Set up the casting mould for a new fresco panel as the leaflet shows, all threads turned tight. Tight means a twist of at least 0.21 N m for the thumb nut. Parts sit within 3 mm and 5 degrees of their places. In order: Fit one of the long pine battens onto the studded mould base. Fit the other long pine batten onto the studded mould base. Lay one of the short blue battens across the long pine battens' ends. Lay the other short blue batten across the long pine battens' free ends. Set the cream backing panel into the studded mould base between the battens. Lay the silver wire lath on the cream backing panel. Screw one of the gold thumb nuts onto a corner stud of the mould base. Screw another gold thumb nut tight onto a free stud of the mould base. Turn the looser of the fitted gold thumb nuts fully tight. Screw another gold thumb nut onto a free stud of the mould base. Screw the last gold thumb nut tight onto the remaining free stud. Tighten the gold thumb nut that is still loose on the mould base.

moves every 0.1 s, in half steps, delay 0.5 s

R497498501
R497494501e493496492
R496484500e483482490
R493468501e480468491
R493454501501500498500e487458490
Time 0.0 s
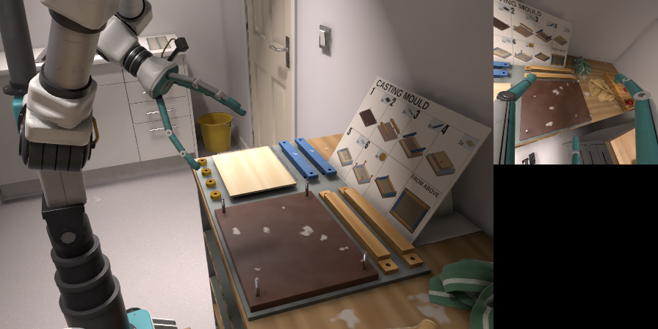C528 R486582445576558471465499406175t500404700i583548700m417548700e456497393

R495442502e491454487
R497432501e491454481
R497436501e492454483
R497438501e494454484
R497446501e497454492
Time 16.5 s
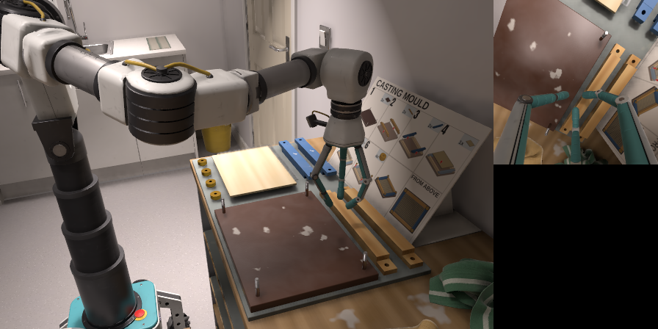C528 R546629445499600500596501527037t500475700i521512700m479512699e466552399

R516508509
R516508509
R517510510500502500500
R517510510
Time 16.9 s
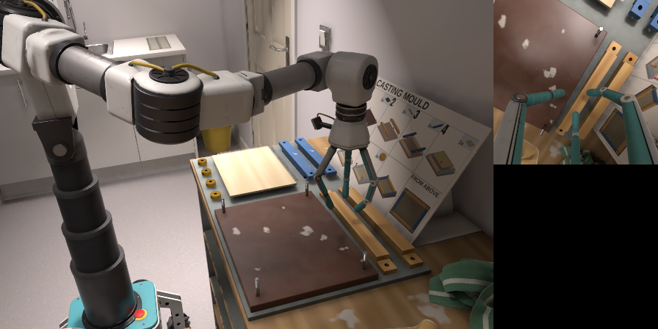C528 R550632446500600500597500526051t500468700i528516700m472516699e468553402

R517510512
R516508509
R514508508
R510506507
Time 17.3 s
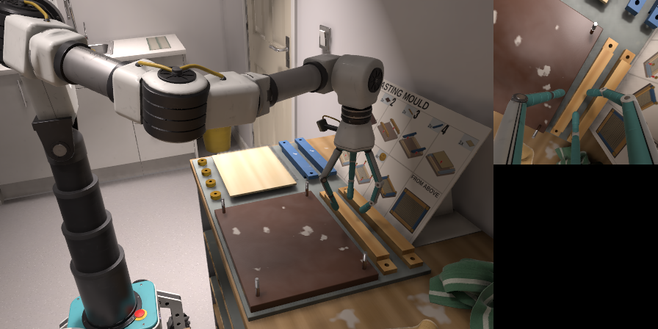C528 R553634447500600500597500526051t500468700i528516700m472516699e470554405

R506504505498502499500
hold
hold
hold
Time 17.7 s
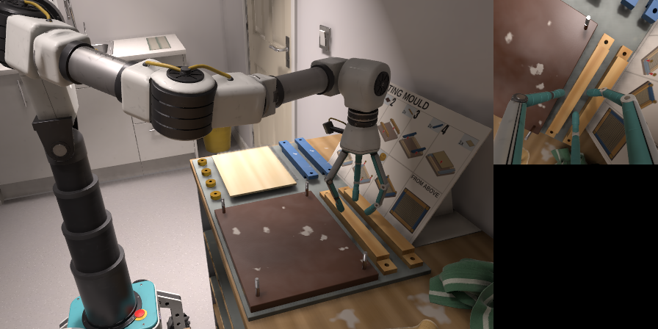C528 R556636449500600500597500525051t500468700i528516700m472516699e472555409

R497506503e503498503
R497518503
R497536503
R499546502
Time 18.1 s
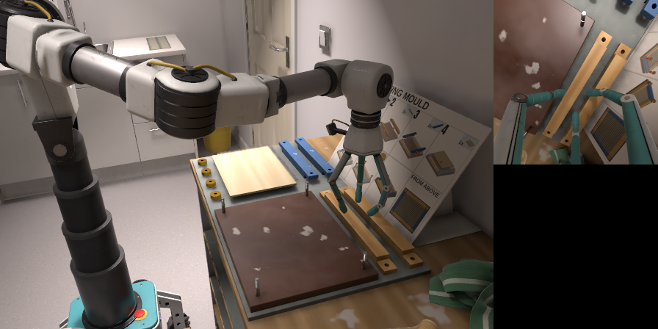C528 R558637450500600500597500525051t500468700i528516700m472516699e474556412

R497546501
R497536501t500503500i497498500m502499500
R495520502t500505500i495497500m504498500
R497508503t500505500m504498500
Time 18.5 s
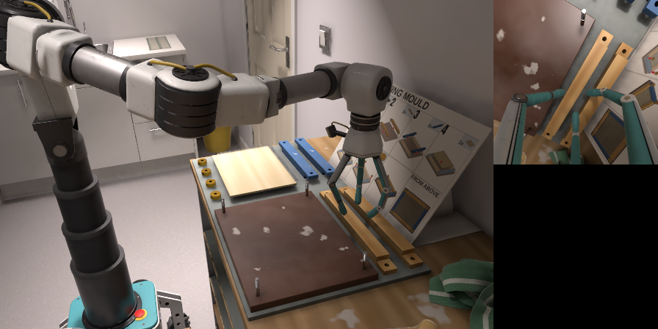C528 R558639450500600500597500524051t500468700i528516700m472516699e474555412

R497502501t500501500i495497500m504498500
Ri495497500m504498500
Ri495497500m504498500
Ri500500499m504497500
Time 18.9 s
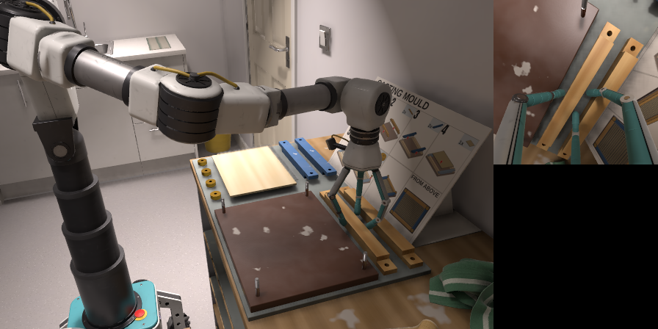C528 R558647450500600500597500524048t500470700i526515700m473515699e474559414

Ri502500500m504497500
Rm504497500
Ri501500500m505497500
Rm505496500
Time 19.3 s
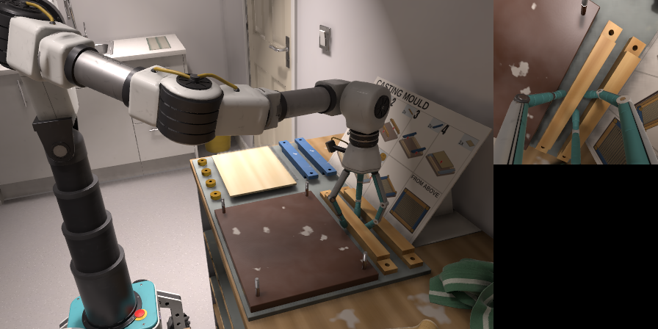C528 R558648450500600500597500525039t500471700i520512700m478513699e474559414

Rm505496500
R497494503m505495499
R497484503m506495499
R495464502m506495499
R489432499t500503499i498499500m502497499
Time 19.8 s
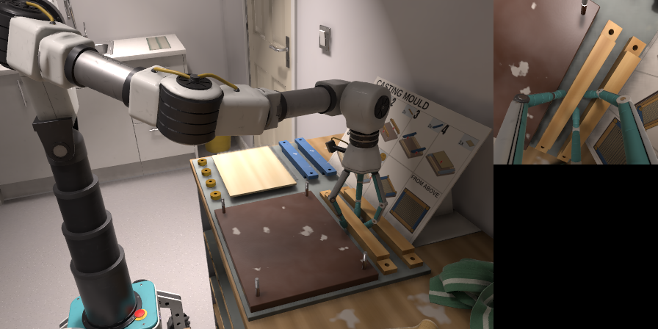C528 R558648450500600500597500525037t500471700i521512700m482512700e474559414

R478406494t500508498i493496498m505495497
R455400488500498500500t500510497i491495497m506493496
R435414483i494495498m507493497e464460429
R431444482i499496500m504492498e464472435
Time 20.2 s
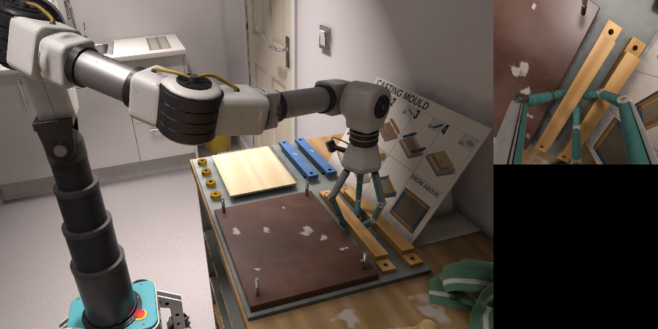C528 R558647450500600500597500525035t500470700i521512699m486510700e474559414

R441472484500498500500t500508499m504491498
R462492491m503490498
hold
Ri502495500
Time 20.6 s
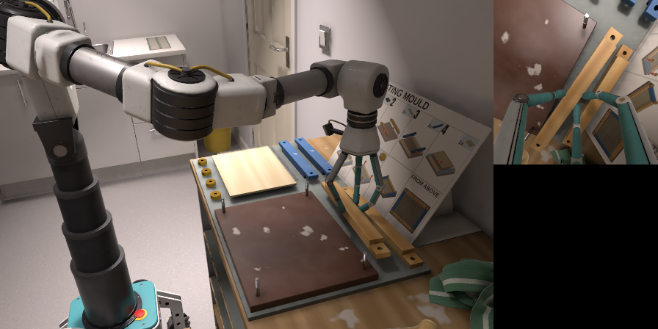C528 R555635449500600500597500525028t500471699i516511698m490509699e472555408

hold
hold
R497498501501496503500
R499500502502494505500
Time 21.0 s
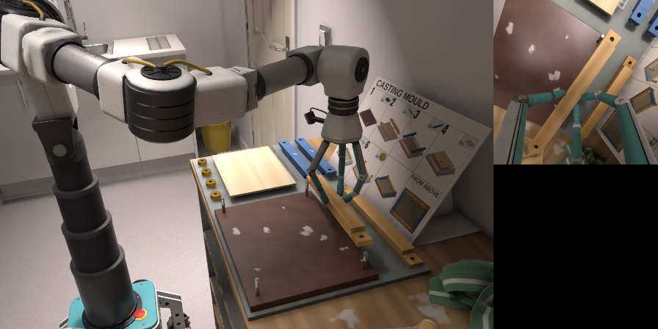C528 R545628446501600500597499526027t500470700i515511698m490508699e466551398

R499502502506490507500
R502502501507488508500
R500504500509486509500
R500504500508488510500
R500506500507488510500
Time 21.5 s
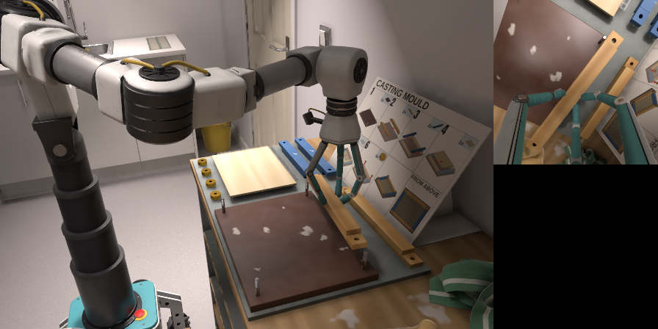C528 R545628446500600500596500526028t500470700i514511698m489507699e466551398

R501508503506490507500
R499510502505492504500
R497514501
R496514500
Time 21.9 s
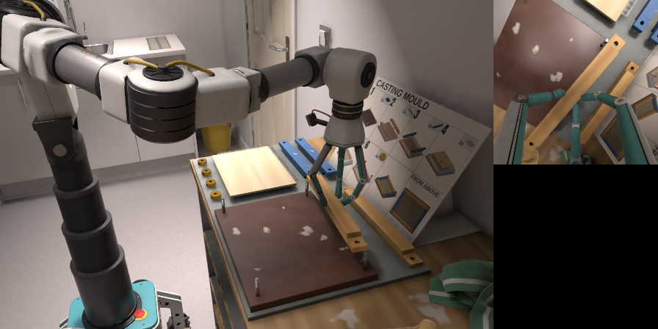C528 R545629446495600504595503532028t500470700i514511698m489507699e467551400

R496514500
hold
hold
R497498501500498500500i504493500m504494498
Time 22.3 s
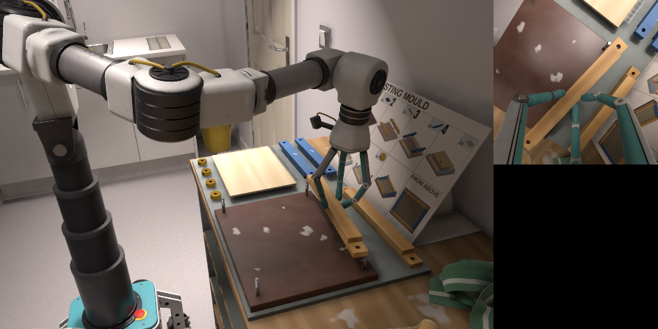C528 R545631446490599507592506538027t500469700i513512698m489506699e468552402

hold
hold
R497492501500500500500
R496486500500502500500
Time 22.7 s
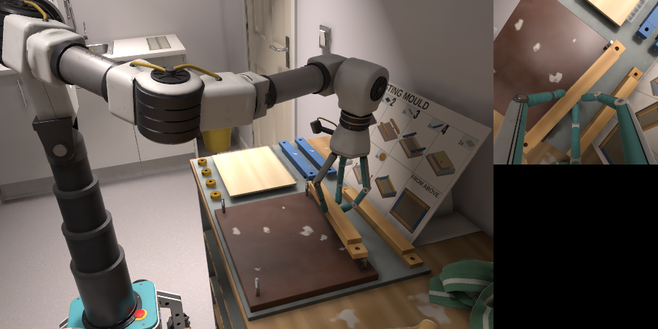C528 R545634446490599508592506538028t500469700i513512698m489506699e468553402

R496476500499504502500
R495468502499506502500
R497462503497508501500
R497462503498510499500
R497466501500508500500
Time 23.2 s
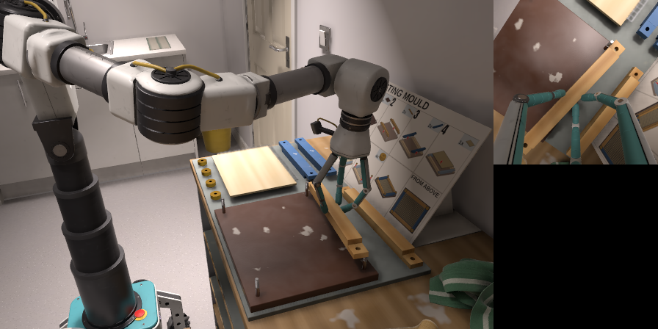C528 R545634446490599508592506538028t500469700i513512698m489506699e469553403

R497474501
R497484501499502502500
hold
hold
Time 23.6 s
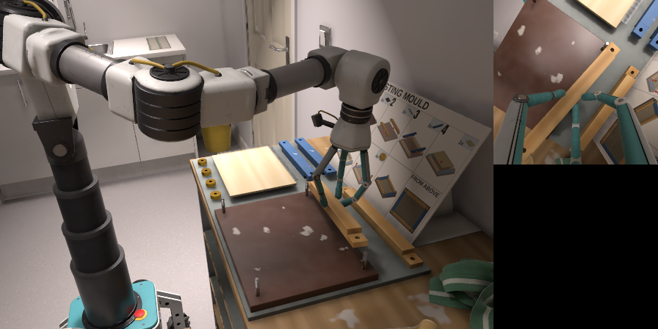C528 R545629446490599508594507534028t500469700i515511699m489506699e469552402

R497496503500500500500
hold
hold
R503498503501498498500
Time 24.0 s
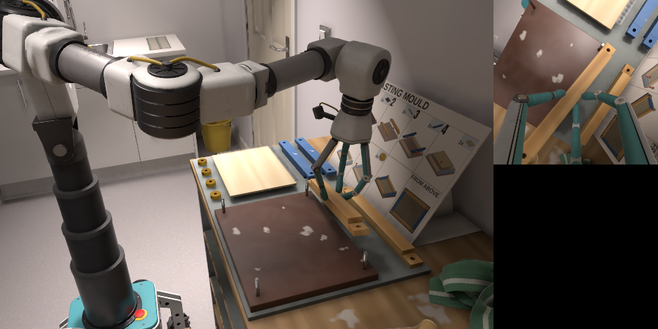C528 R545626446490599508595508531028t500469700i516511699m490507699e469551402

R513500506
R528502511501496494500
R541506517501494494500
R551506519500492491500
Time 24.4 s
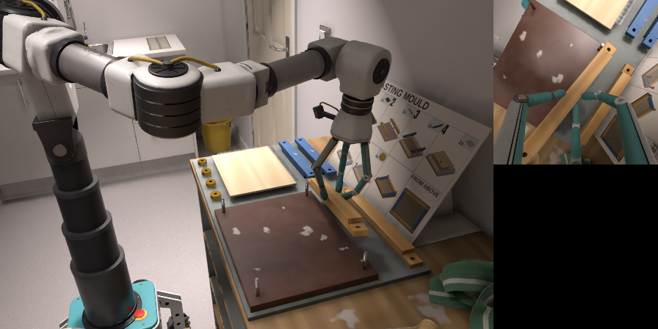C528 R545626446489599508595508531028t500470700i516511699m490507699e469550402

R551508519500492491500
R543506516500494491500
R530504512501496494500e513496528
R515500507500498496500e510498518
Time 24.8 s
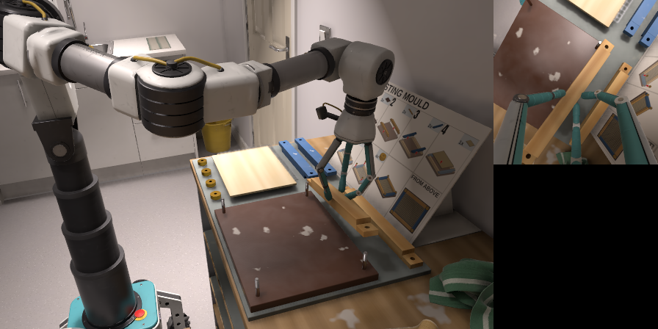C528 R549627447491599508595506532028t500470700i517509699m491507699e470551404

Re505496509
hold
hold
hold
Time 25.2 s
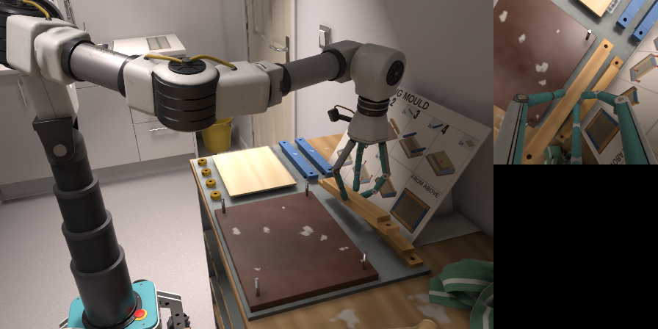C528 R558628450495600508593502536028t500470700i517509699m491507699e474552411

R497504501
R497516501
R497532501
R495542502
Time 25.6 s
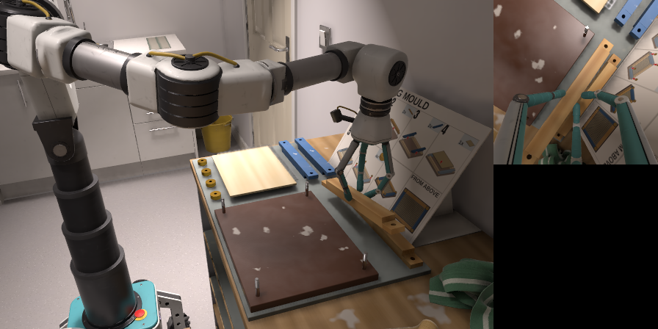C528 R559629450496600508593500537028t500470700i517509699m491507699e475551412

R495544502498500499500
R495540502496500498500
R495534502495500497500m501493499
R496532505493500497500
R496528505492500494500
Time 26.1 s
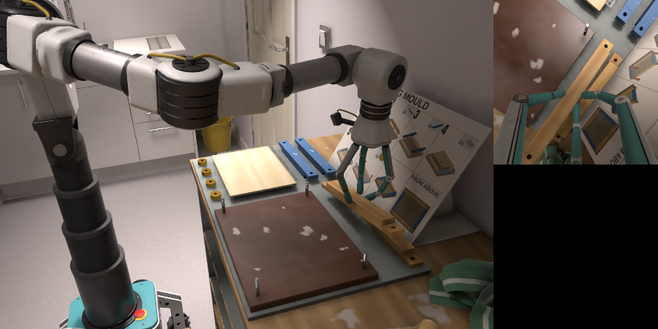C528 R559631450496600508593500537028t500470700i517509699m491507699e475552413

R496526505491500496500
R495522502491500496500
R497516503t500507498i499497499m502495498
Rt500502500i500499500m500499500
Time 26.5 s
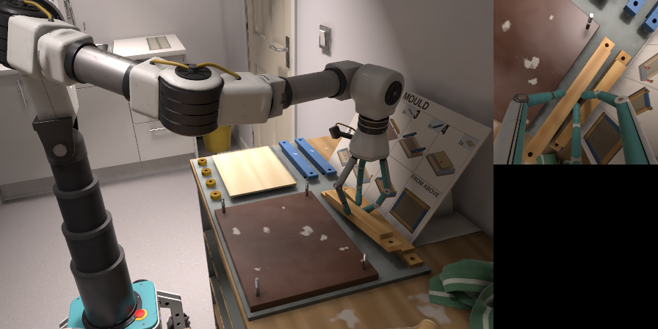C528 R559639450497600506593501537029t500470700i518509699m490507699e475556414

R497508501t500499500i500501500m499501501
Rt500498500i501502500m498502501
Rt500498500i503502500m497502501
Rt500499500m497502500
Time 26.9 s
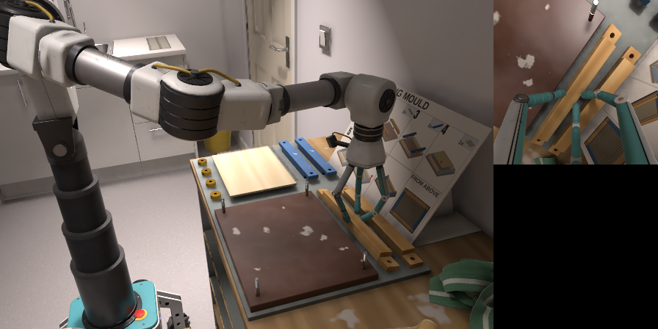C528 R559645450499600501593500537028t500470700i518509699m490506699e475558415

Rt500495500i507504500m493503500
Rt500493500i509506501m486507500
Rt500496500m485507500
Rt500501500
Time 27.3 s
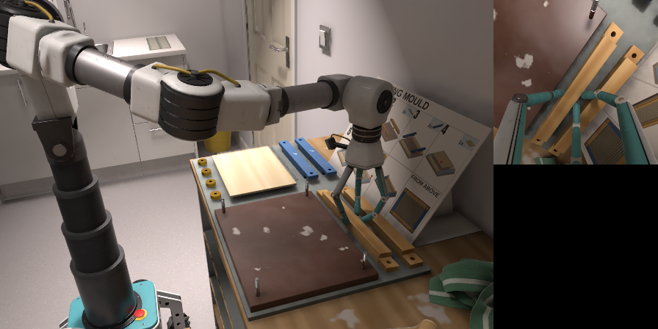C528 R559646450500600500593500537031t500467700i518510699m490508700e475559416

Rt500503500i501501500
Rt500504500
Rt500504500
hold
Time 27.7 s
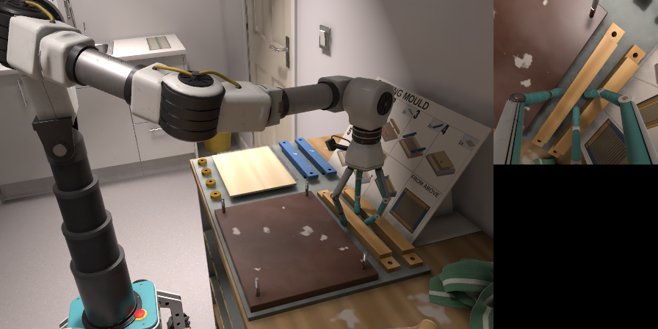C528 R559646450500600500593500537046t500462700i525514699m481512700e475559416

hold
hold
R495498502500502500500
R492502503500504500500
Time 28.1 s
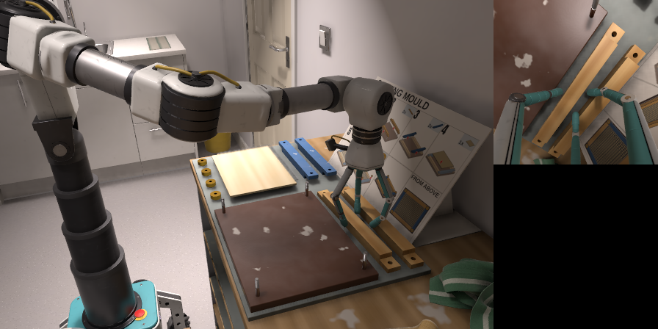C528 R559646450500600500593500537055t500464700i529517700m471516700e475559416

R490506502498508499500
R489508504498510499500
R489506504500510500500
R491504505500508500500
hold
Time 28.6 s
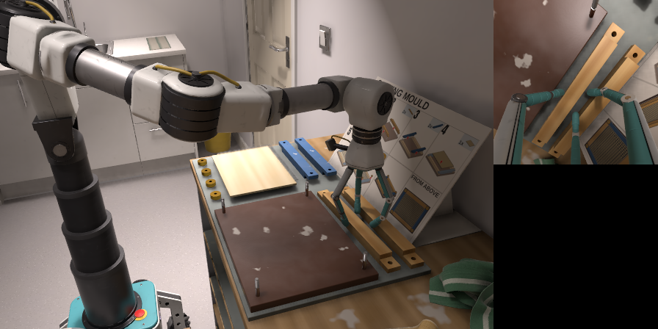C528 R559646450500600500593500536054t500466700i529517700m471517700e475559416

R495500502
hold
R497498501t500504500i497498500m503498500
Rt500506500i495497500m505497500
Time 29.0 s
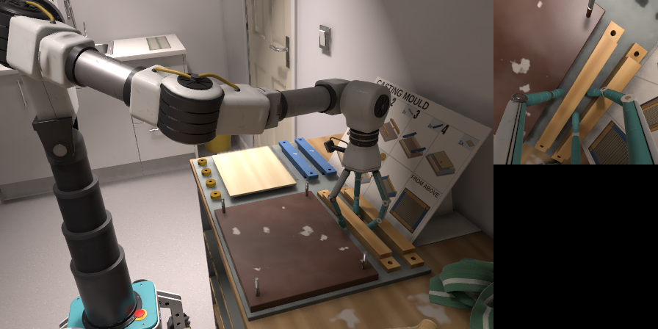C528 R558648451500600500595500531054t500466700i529517700m471517700e474560415

Rt500506500
Rt500506500i495497500m505497500
Rt500506500i495497500m505497500
Rt500501500i499499500m505497500
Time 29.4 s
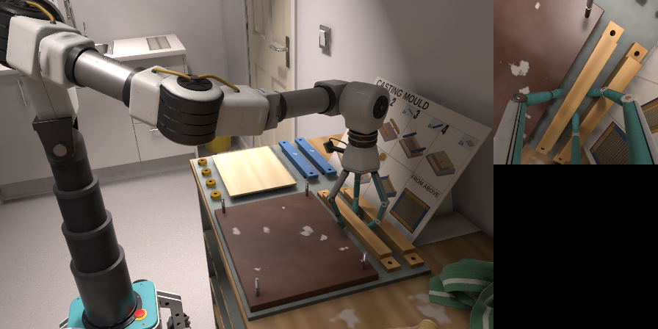C528 R558648451500600500595500530053t500467700i529517700m471516700e474560415

Rt500500499m505496499
Rm505496499
Rm505496499
Ri499499499m501498499
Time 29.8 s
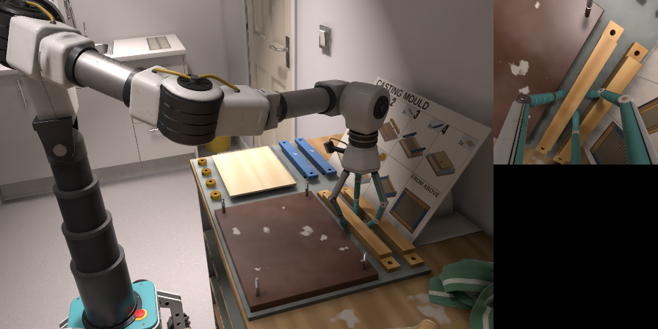C528 R558648451500600500595500530041t500473700i523514700m477514700e474560415

Rt500507498i493496498m505496498
Rt500510497i490494497m508494497
Rt500509498i492495498
Ri497495499m505493498
hold
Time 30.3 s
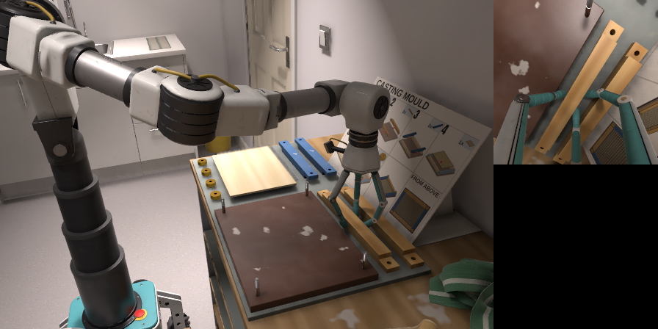C528 R558648451500600500595500530038t500472700i523513700m482512700e474560415

Ri499494499m503492498
Rt500508498i496495498m505494498
hold
hold
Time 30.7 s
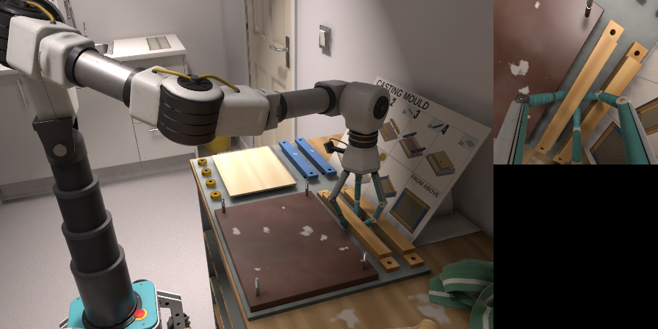C528 R558648451500600500595500530031t500473699i516512698m485512699e474560415

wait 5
R497490503
R497480503
R496458500
R494438499
R488418497501502498500i498496499m503493498e500464476
R484410497500504500500
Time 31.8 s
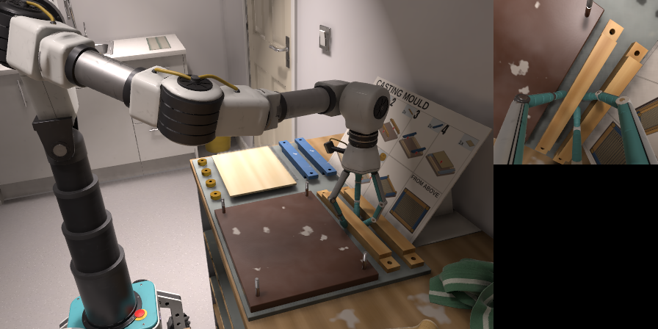C528 R558648451500600500595500530031t500473699i516512698m486512698e474560415

R480418495500506500500
R480438495
R486462498500504500500
hold
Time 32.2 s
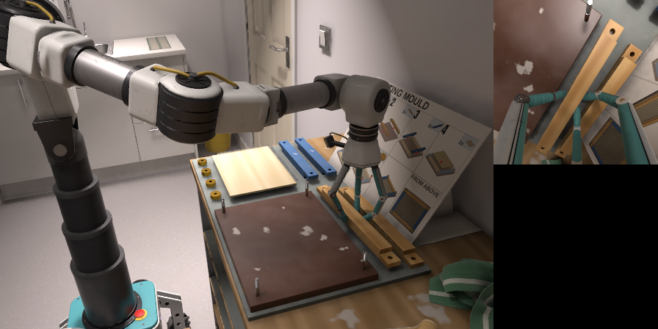C528 R557643451500600500595500530030t500473699i516512698m486512698e474558413

hold
hold
R487498499
R477498494
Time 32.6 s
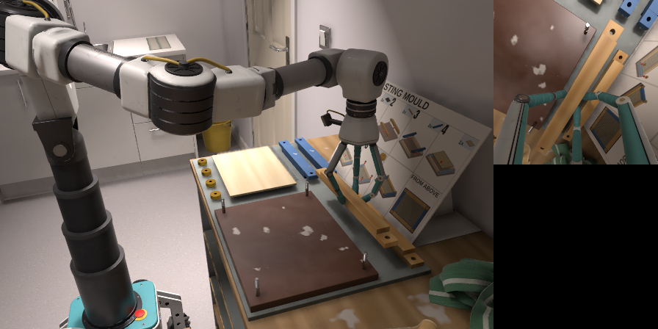C528 R555630450500600500596500527030t500473699i516512698m486511698e472552408

R460498486
R448498483i498495499
R450498484
R459500488502498501500
R477498494
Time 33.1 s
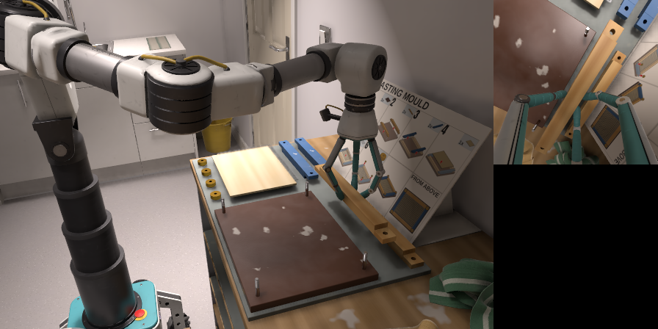C528 R554628450500600500596500526030t500473699i516512698m486511698e472551407

hold
R496496500499500502500
hold
hold
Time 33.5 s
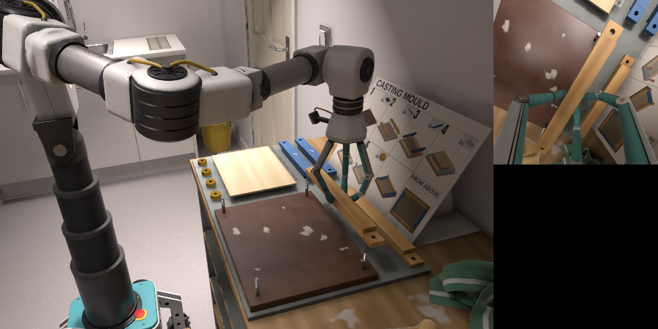C528 R547629447500600500596500526030t500473699i516511698m486511698e467552400

R497498503
R497502503
R497506501i499495500m502492499
R497508501
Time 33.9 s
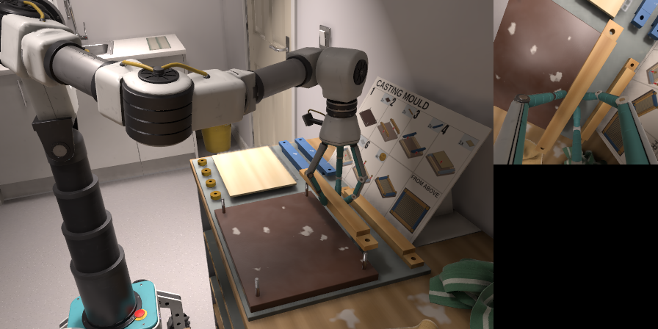C528 R544629446500600501596500527030t500473699i516511698m486511698e466552398

R497510501
R497512503
R497514503
R497514501
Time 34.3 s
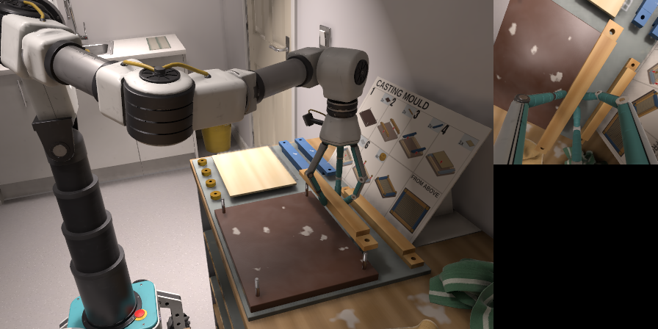C528 R544629446499600500596501527030t500473699i516511698m486511698e466552398

R497514501
R497510501
hold
hold
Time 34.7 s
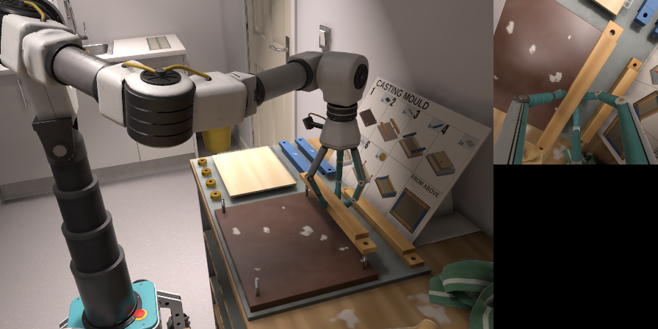C528 R544631446499600500596501527031t500472699i516511699m485511699e466553398

hold
R497502501
R497508501
R497516501
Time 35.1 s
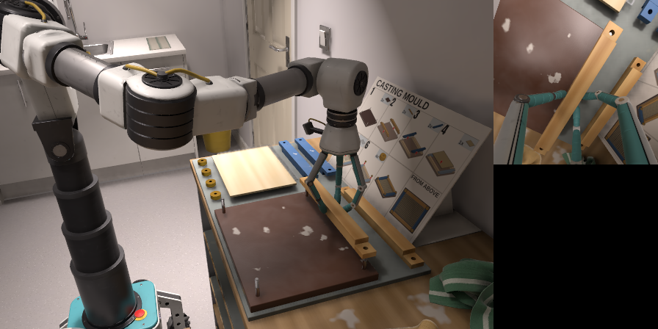C528 R544634446499600500596501527031t500472699i516511699m485511699e466554399

R497518503501500498500
R495518502503498499500
R496514500
hold
hold
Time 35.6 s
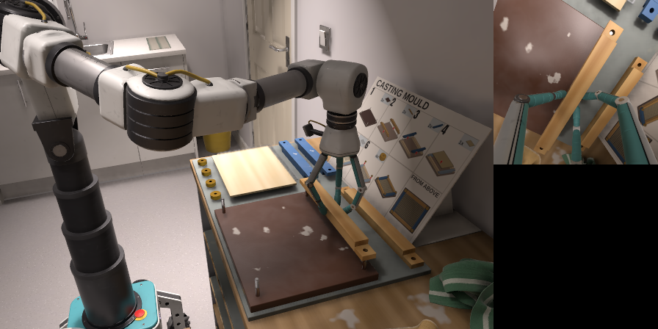C528 R545636446499600500596501527031t500472699i516511699m485511699e466554399

hold
hold
R497506503
R497514503i500494499m503494498e501500503
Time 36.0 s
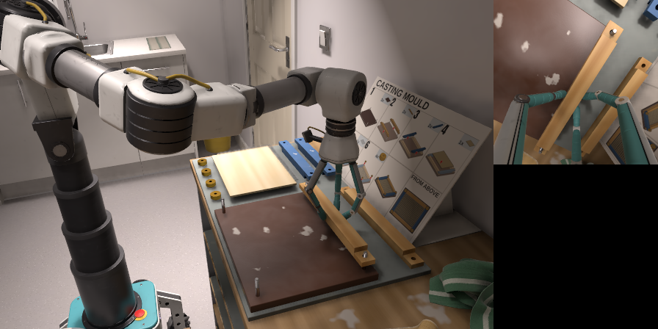C528 R544639446500600501596500528031t500472699i516511699m485511699e465556399

R497520503
R499518502
R499512502
R497506501498500499500
hold
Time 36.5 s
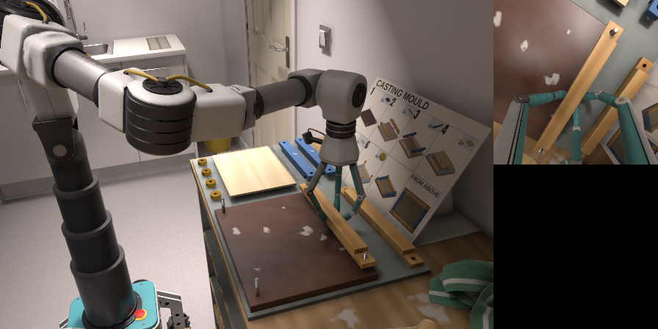C528 R544640446500600501596500528031t500472699i516511699m485511699e465556399

hold
hold
Rt500517495i490489495m511488495
R499496502i488489495m513488495
